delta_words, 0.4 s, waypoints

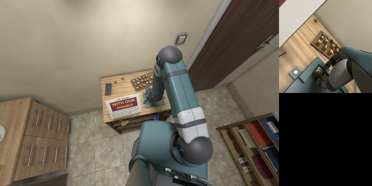R 79 908 430, 4 100 0, -29 1 96, 15, tips 13 26 124, 15 68 126, 7 44 64. Base. Head 14 63. Camera 950, 0 89 45, 100 0 0

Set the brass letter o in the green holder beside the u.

R left 6 up 25 away 44 tipnear 2 cw 4 tipleft 2 open 2t501499500i500501500m499500509 B500500500 E499500
